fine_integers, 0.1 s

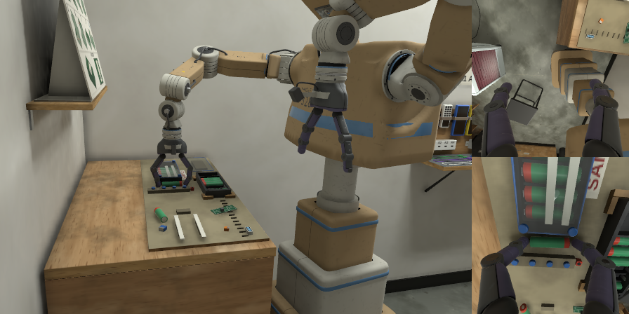R 444 -282 23, 0 0 -100, -99 14 0, 72, tips 0 -45 146, 0 44 146. L 279 254 233, 0 0 -100, 0 -100 0, 126, tips 0 75 146, 0 -74 147. Base. Camera 757 848 413, -42 -88 -25, -91 42 4
44446,-28170,2345,20629,-23689,-41,7189,0,-4462,14615,0,4387,14638,27925,25375,23278,-31403,-12,34,12610,0,7456,14602,0,-7406,14654,0,0,0

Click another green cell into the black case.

44450,-28172,2312,20633,-23696,-34,6365,0,-4012,14065,0,3892,13937,27951,25357,23273,-31396,-12,42,12610,0,7457,14601,0,-7406,14654,0,1,0
